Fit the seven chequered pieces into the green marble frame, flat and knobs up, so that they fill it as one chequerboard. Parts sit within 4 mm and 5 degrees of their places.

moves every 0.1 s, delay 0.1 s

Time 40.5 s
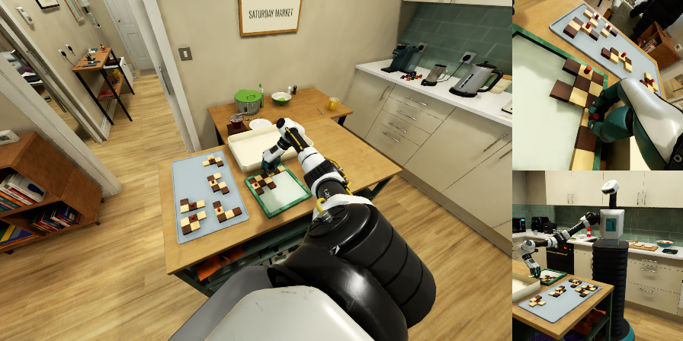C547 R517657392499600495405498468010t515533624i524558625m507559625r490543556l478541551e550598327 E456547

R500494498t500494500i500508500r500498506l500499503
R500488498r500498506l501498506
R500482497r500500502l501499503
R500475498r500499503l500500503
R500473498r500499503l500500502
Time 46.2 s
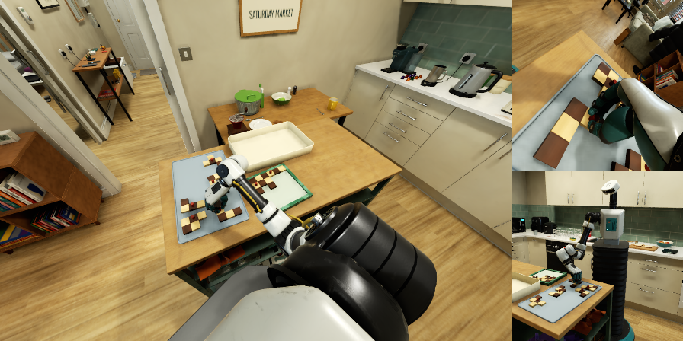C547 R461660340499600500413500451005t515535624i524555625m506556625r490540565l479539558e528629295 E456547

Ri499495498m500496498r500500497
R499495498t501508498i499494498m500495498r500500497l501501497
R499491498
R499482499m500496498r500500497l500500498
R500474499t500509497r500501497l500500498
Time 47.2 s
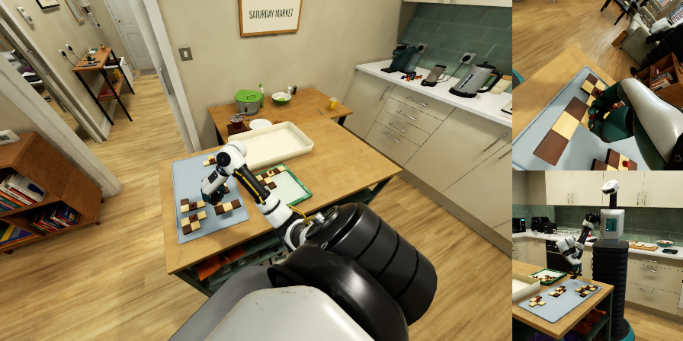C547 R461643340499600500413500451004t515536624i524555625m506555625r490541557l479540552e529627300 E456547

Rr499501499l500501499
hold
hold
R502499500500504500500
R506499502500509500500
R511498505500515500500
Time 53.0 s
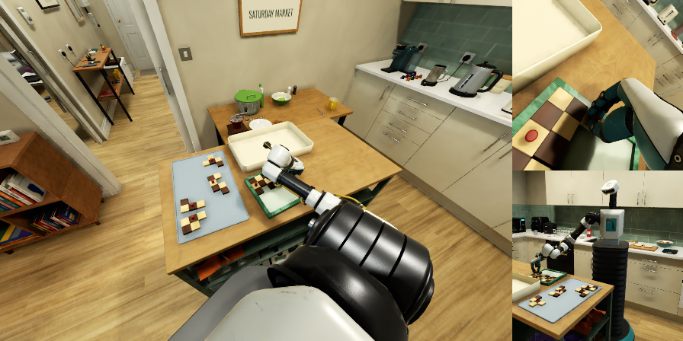C547 R541657386500600502582499557006t515534624i524555625m506556625r490543556l478541551e566614303 E456547

R500498500t500496500i500505500m500506500
R500497500t500491500i500511500m500511500r500499502l500500503
R499494499t500493500m500508500r500498506l500499503
R499488499t500497500r500500505l501498506
R499482499r500500502l500499503
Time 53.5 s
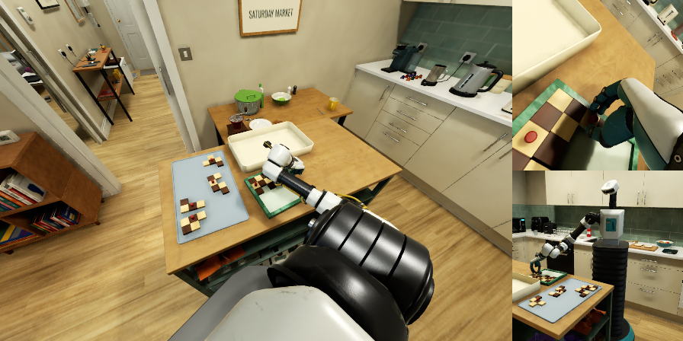C547 R541655386500600502582499557026t515526624i524567625m506567625r490541561l478540555e567613304 E456547

R499476499r500500502l500500503
R499474499r500500502l500500502
R499476499r500500502
R499481499r500500502l501500501
R499489499l501500501
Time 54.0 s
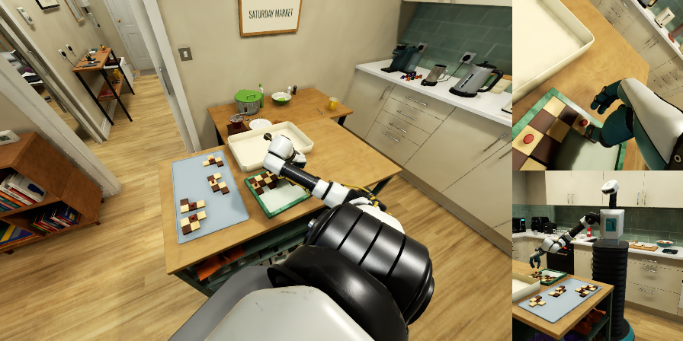C547 R541645386500600503582498557026t515526624i524567625m506567625r490541564l478540558e572606308 E456547

hold
Rr500499501l500499501
R499498500
Rr500499501
B499502504
B495508516
B490516533
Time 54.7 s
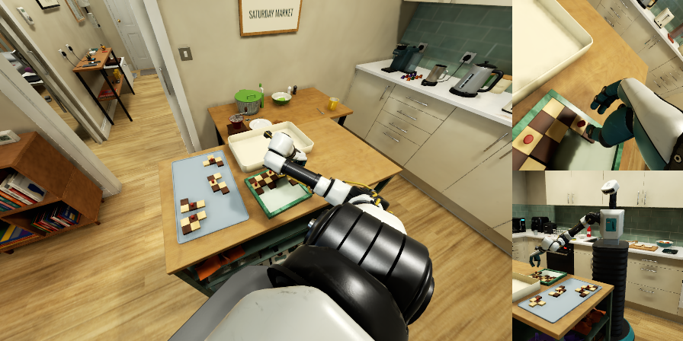C547 R540644386500600502582499557026t515526624i524567625m506567625r490540566l478539560e571605308 E456547

B484523549
B480529560
R499497496 B478532566
B478532567
B480530563
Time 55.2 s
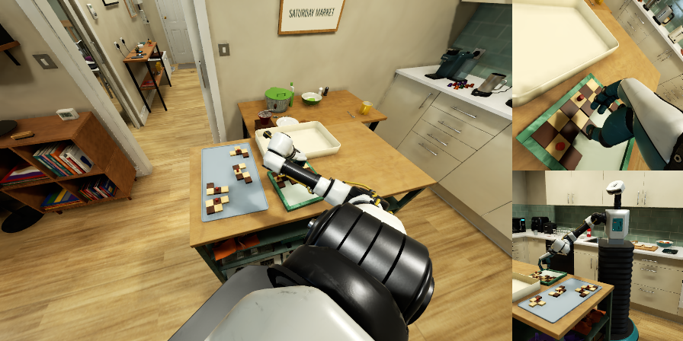C547 R540643386500600503582498557026t515526624i524567625m506567625r490540566l478539560e571605308 E456547

B483525553
B488518539
B493510521
hold
hold
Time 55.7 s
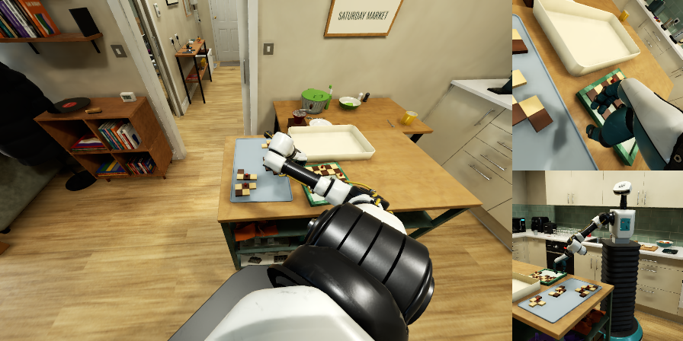C547 R541644387500600503582498557026t515526624i524567625m506567625r490540566l478539560e574605310 E456547

hold
hold
hold
hold
hold
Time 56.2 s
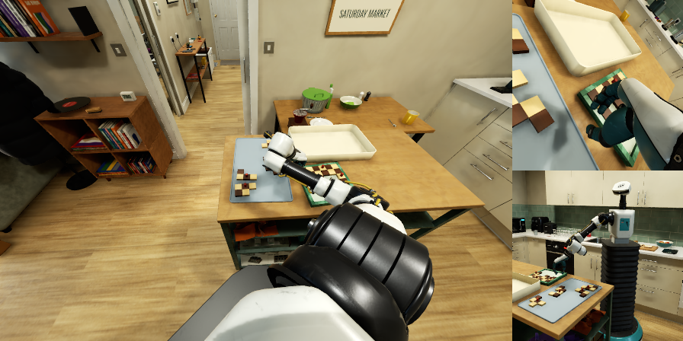C547 R540644386500600503582498557026t515526624i524567625m506567625r490540566l478539560e573605309 E456547

hold
hold
R491499498500496500500
R481498495500491500500
R468498492500485500500
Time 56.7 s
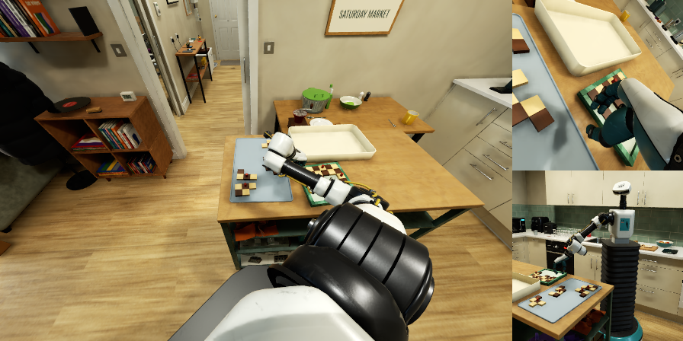C547 R538644385500600502580499560026t515526624i524567625m506567625r490540566l478539560e571607308 E456547

R459498490500481500500
R449499487499475500500
R442499486499471500500
R438499485499469500500
R438500485500469500500
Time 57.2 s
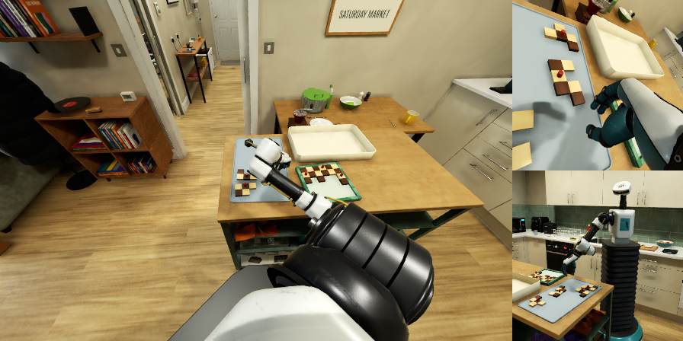C547 R516644380499600501550500586026t515526624i524567625m506567625r490540566l478539560e553623300 E456547

R443501486500471499500
R448504488500474499500
R457510490500479500500
R468514492500484500500
R482515494500490500500
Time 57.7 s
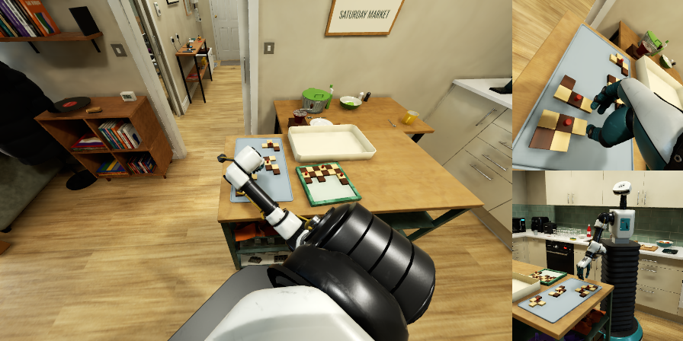C547 R491647374500600500509500600026t515526624i524567625m506567625r490540566l478539560e534631291 E456547

R491512496
R497508498
R499502499
hold
hold
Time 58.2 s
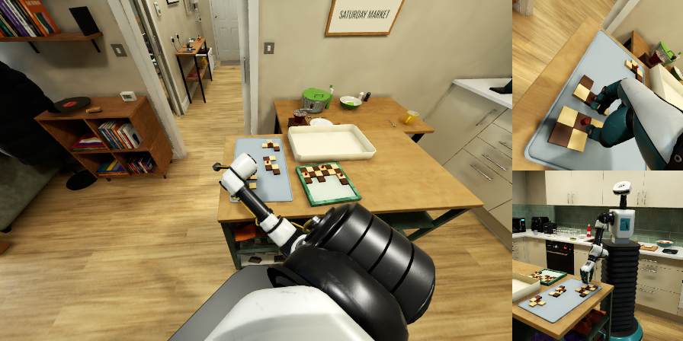C547 R487652373500600500502500600026t515526624i524567625m506567625r490540566l478539560e532632289 E456547

R499504499500499500500t500501500i500499500
R500511498t501506499i499497499m500498499r500500499l501500499
R500517498t500501500i500499500m500499500r500500501l501500500
R500517499500500501500t500504499i500498500m500498500r500500499l500501499
R499512499t500502501i500497501m500497501r500500501l500500501
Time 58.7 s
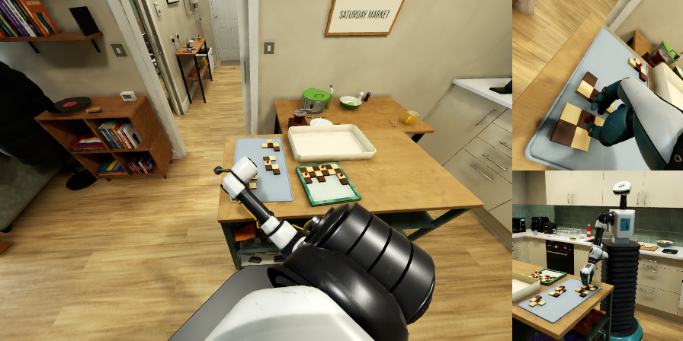C547 R487657373500600500501500600021t515530624i524565625m506566625r490540566l479539559e533632287 E456547

R499506499i500496501m500496501
R499501499t500502501i500495500m500496500
Rt500504500i500493500m500495500
Rt500505500i500493500m500495500
Rt500505500i500494500m500495500
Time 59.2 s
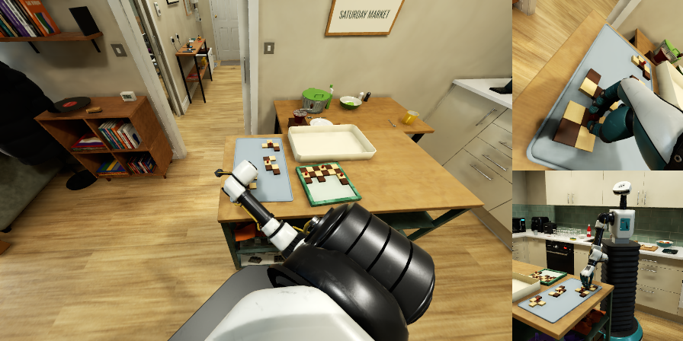C547 R487659373499600500501500600010t515534625i524558626m506560625r490540566l479539560e533633286 E456547

Rt499500500m500495500
Rt500502499m500499499
Rt501507498i499496499m500498499r500500499l500500499
Rt501512496i499495498m500497498r500500497l500500497
Rt501513496i499494497m500496498l501500497
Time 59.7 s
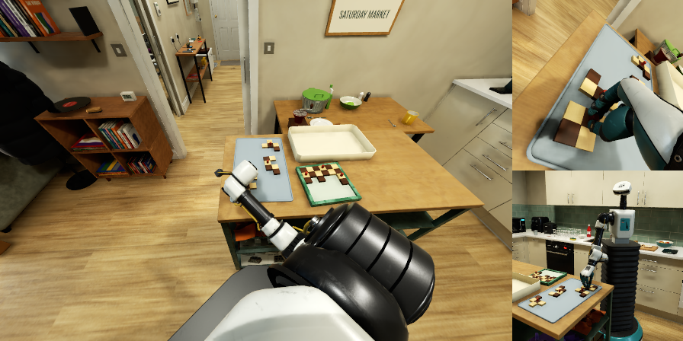C547 R487659373499600500501500600005t515536624i524555626m506557625r490540565l479539559e533633286 E456547

Ri499493497m500495497r500500497l501501497
R500495499r500500497l501501497
R500490499i498494498r500500497
R499481499t501509498i498496499m499495499r500500497l500500498
R499474499r500500497l500500498
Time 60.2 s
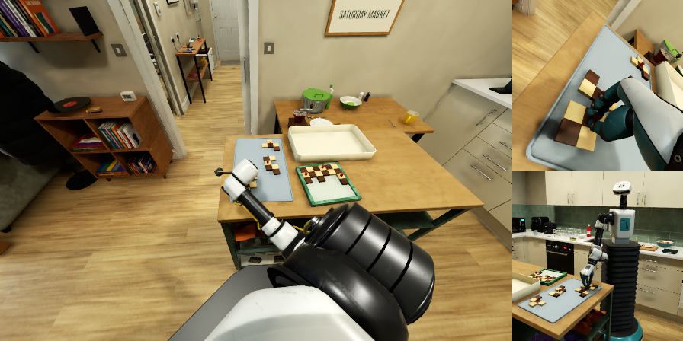C547 R487656373499600500501500600004t515536624i524554626m506557625r490540560l479540554e533632287 E456547

R499466499m500495498l500500498
R500464499i499495498r500501498l500501498
R500467500
R500475499
R499485499t502509497r499501499l500501499
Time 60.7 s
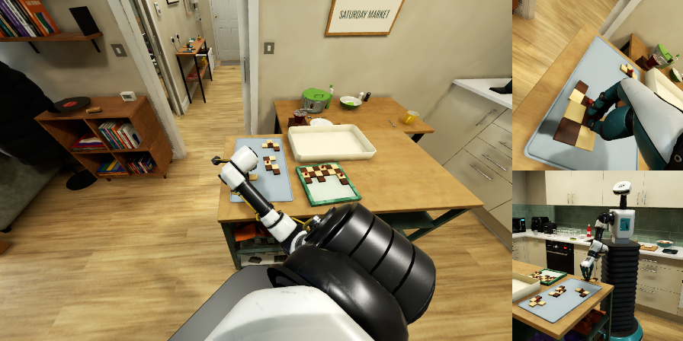C547 R487641373499600500501500600004t515536625i525554626m507557625r490541558l479541552e532630293 E456547

hold
R499498499
Rt501509497r500502499
hold
B499499496
B497496484
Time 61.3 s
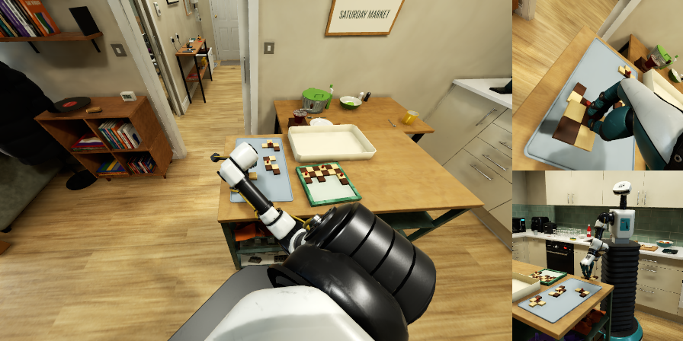C547 R487640373499600500501500600004t516536624i525554626m507556625r490543556l478542551e532630293 E456547

B494491467
B490487450
B488485439
B487483434
B487483434
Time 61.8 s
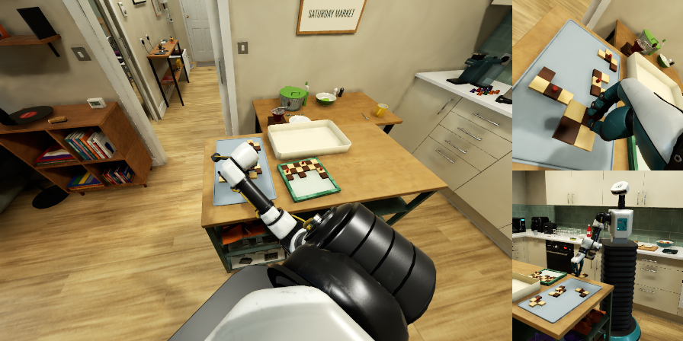C547 R488640373499600500501500600004t516536624i525554626m507556625r490543556l478542551e535630292 E456547

B487485438
B490487448
B493491464
B497495481
hold
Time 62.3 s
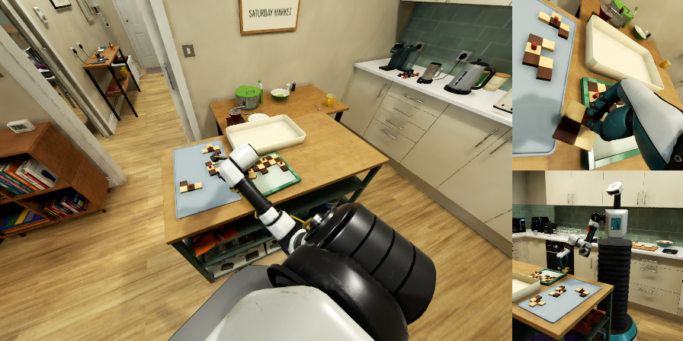C547 R486640373499600500501500600004t516536624i525554626m507556625r490543556l478542551e530630293 E456547

hold
hold
hold
hold
hold
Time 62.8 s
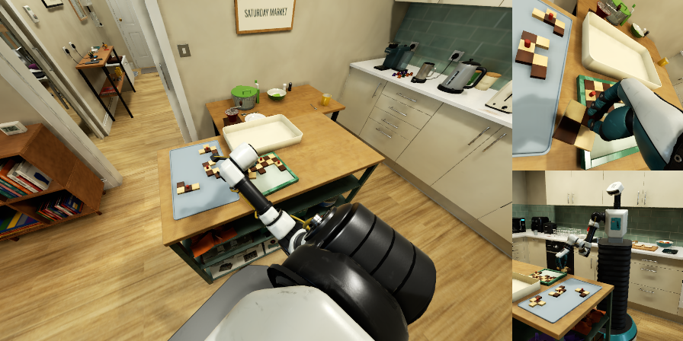C547 R487640373499600500501500600004t516536624i525554626m507556625r490543556l478542551e532630293 E456547

hold
hold
R500498499500496500500
R501498499500491500500
R504498499500486500500
